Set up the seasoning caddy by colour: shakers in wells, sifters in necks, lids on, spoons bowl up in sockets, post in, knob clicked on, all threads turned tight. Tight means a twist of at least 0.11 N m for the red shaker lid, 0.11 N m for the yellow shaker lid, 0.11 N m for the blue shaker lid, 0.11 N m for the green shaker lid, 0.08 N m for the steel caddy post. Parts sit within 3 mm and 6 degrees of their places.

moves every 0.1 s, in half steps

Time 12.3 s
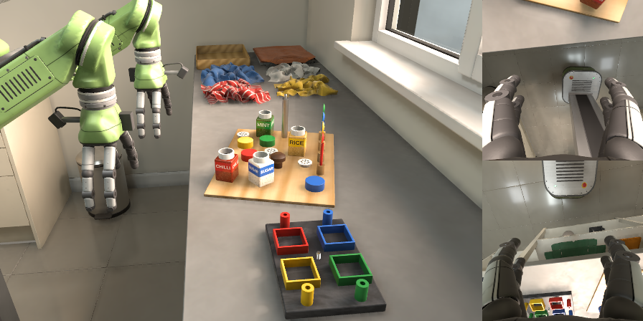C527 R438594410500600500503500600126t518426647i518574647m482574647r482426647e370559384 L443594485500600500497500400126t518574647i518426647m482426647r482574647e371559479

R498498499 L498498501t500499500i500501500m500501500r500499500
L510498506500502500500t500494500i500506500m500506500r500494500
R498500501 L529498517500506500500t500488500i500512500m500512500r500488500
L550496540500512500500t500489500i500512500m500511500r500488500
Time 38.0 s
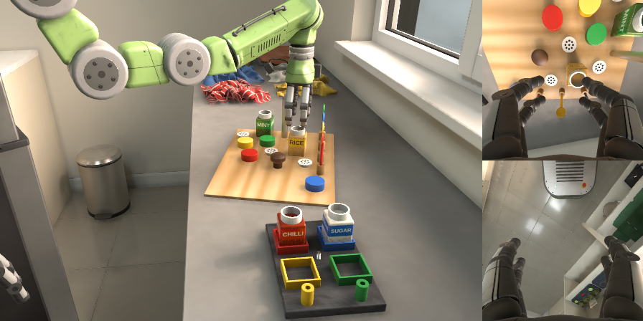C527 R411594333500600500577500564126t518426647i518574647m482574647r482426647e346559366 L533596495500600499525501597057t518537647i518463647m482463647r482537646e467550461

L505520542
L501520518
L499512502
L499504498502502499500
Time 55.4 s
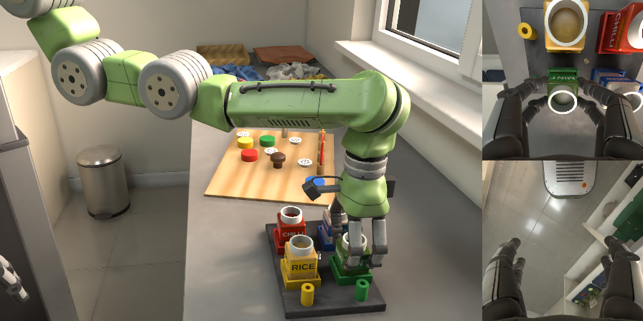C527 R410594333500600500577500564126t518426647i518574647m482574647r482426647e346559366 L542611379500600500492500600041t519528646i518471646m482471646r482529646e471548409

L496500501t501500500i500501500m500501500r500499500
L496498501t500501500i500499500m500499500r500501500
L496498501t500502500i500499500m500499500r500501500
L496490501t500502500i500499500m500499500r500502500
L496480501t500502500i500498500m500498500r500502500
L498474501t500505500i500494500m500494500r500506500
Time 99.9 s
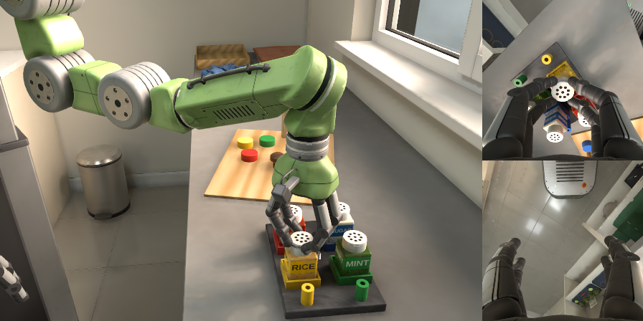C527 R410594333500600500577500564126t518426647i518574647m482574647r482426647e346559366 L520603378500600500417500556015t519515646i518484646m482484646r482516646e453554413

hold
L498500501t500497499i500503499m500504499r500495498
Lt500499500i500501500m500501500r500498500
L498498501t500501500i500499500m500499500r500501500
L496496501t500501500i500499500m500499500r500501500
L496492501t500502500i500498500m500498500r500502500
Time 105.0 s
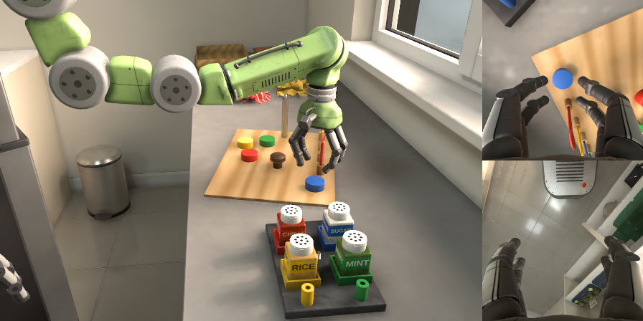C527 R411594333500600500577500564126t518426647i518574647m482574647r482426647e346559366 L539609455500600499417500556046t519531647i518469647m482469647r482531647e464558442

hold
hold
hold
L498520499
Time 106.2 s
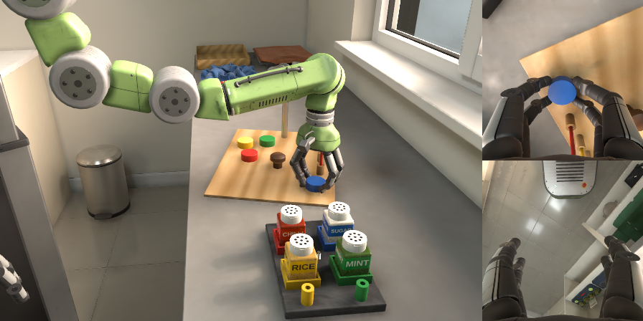C527 R410594333500600500577500564126t518426647i518574647m482574647r482426647e346559366 L539622455500600500417500556030t519522647i518476647m482476647r482523647e463563442

Lt500499499i500505500m500501500r500495500
Li500499500r500495500
Lt500496499i500502499m500502499r500498499
L498496499t500489497i500512496m500513496r500490496
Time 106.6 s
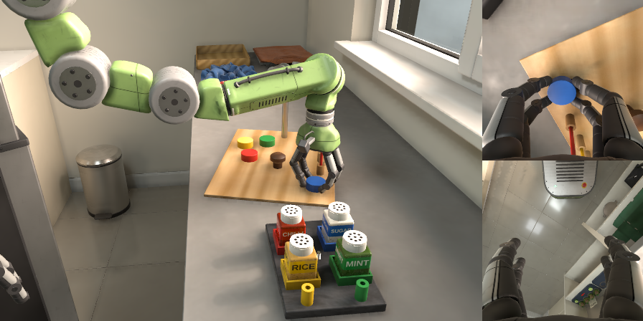C527 R410594333500600500577500564126t518426647i518574647m482574647r482426647e346559366 L539622455500600500417500556028t519521647i518476647m482476647r482521647e463563442

L498478492t500484495i500521493m500521493r500482493
L497458482502494499500i500521493m500521493e502490491
L498438463502468499500i500519493e502480485
L498426447500438500500m500518494r500483494
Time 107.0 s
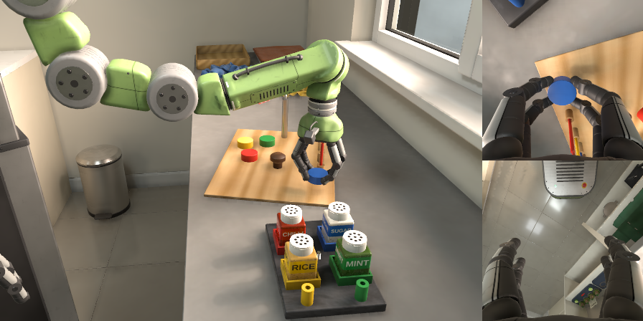C527 R410594333500600500577500564126t518426647i518574647m482574647r482426647e346559366 L540612449501600501409500541024t519519647i518479646m482479646r482520646e463561440

L499422442500422500500t499485494i500521492m500521492r500480492
L497432445498416501500t499483493i500524491m500523491r500478491
L499440444498414501500t499481492i500526489m500526489r500476489
L498448440498414501500
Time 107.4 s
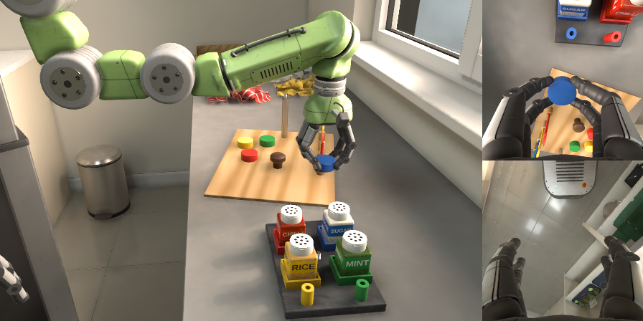C527 R410594333500600500577500564126t518426647i518574647m482574647r482426647e346559366 L540598436500600500402500480023t519519646i518479646m482479646r482519646e463550435

L499460436500414500500r500476490
L498468430500412500500
L498480424498412501500e506472469
L498490418498414501500e508482467
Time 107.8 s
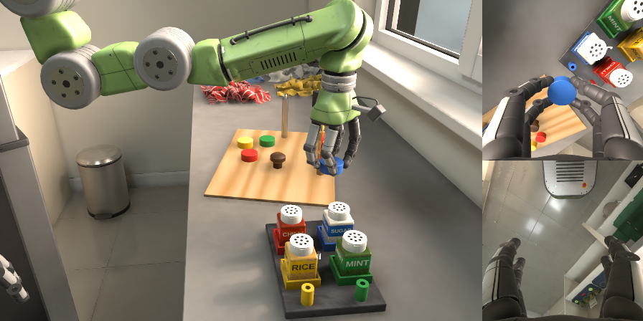C527 R410594333500600500577500564126t518426647i518574647m482574647r482426647e346559366 L540593420500600500434500425023t519518646i518479646m482479646r482519645e464542429

L499496413500420500500e509492464
L499498413500428500500e510496462
L498508426500452500500e510506468
L498516447499478498500e506510478
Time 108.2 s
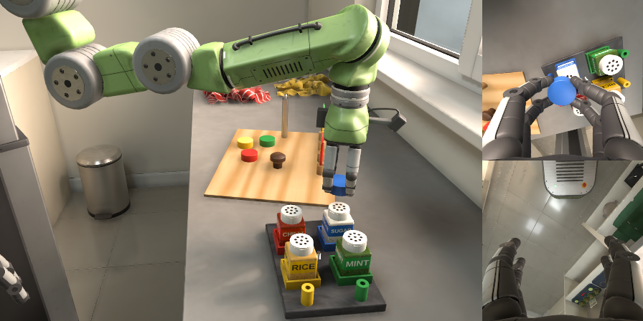C527 R411594333500600500577500564126t518426647i518574647m482574647r482426647e346559366 L540594403499600501472501404023t519518646i518479646m482479646r482519645e466541421

L497522472t499485494i500522491m500522491r500480492e501514487
L495522491t499487495i500518493m500518493r500484494e501514496
L496514499e502508499
Le502502499
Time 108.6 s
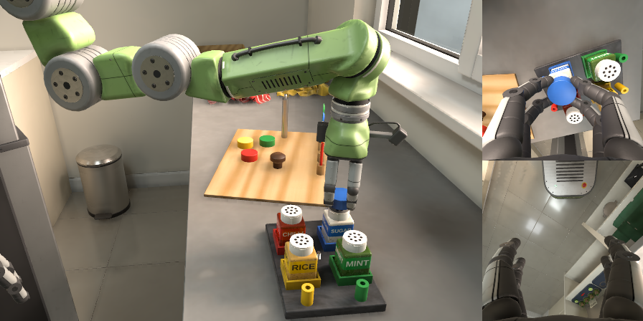C527 R410594333500600500577500564126t518426647i518574647m482574647r482426647e346559366 L540598401500600500473500404024t519519646i518478646m482479646r482519646e466544420

hold
L498498501
L498498501
L496500501
L496504499
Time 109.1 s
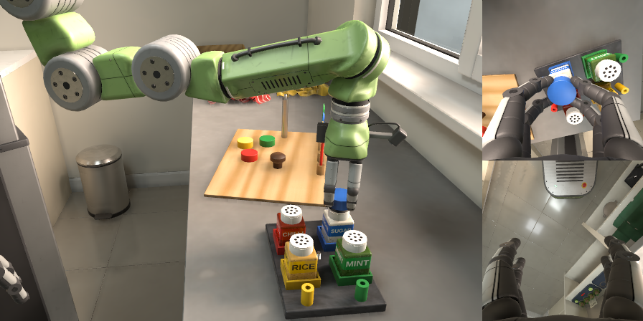C527 R411594333500600500577500564126t518426647i518574647m482574647r482426647e346559366 L540599401500600500473500404024t519519646i518478646m482479646r482519646e466544420

L498508499
L498508501
L496508501
L496508501
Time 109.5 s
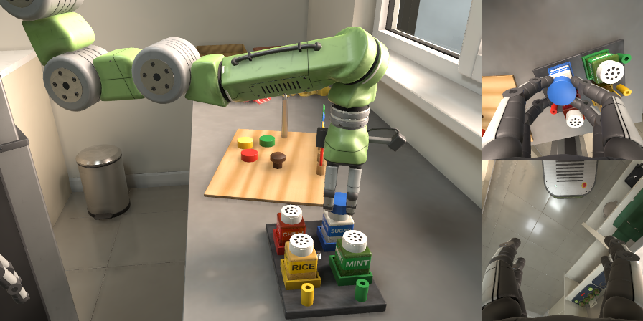C527 R411594333500600500577500564126t518426647i518574647m482574647r482426647e346559366 L540601401500600500473500404024t519519646i518478646m482479646r482519646e466545420

L498508501
L498508501
L496510499
L496510499
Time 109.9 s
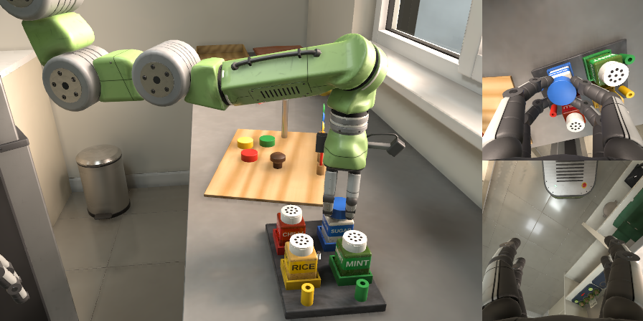C527 R410594333500600500577500564126t518426647i518574647m482574647r482426647e346559366 L540603401500600500473500404024t519519646i518479646m482479646r482519646e466546420

hold
Li501520493m501520493r501483494
Lt499485494i501523491m501522491r501480492
Lt499483493i501525490m501525490r501478491
L498502501500508500500t499484494i501523491m501523491r501479492
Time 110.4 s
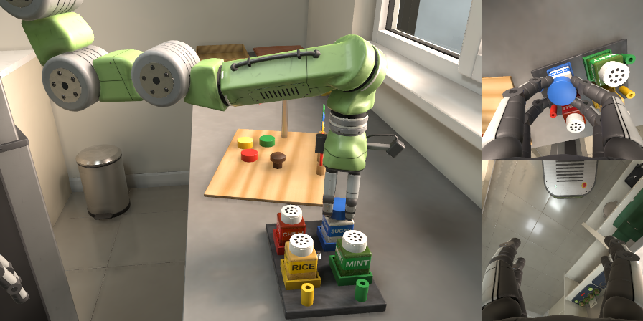C527 R410594333500600500577500564126t518426647i518574647m482574647r482426647e346559366 L540603401500600500473500404024t519519646i518479646m482479646r482519646e466547420

L498500501500544500500t499487495i501519493m501519493r501483494
Re502498499 L498500501501584502500t499490497i501516495m501515495r501487496e504518499
L498500501501602502500t499491497i501513496m501513496r501489497
L498500501498606501500t499492497i501512496m501511496r501490497
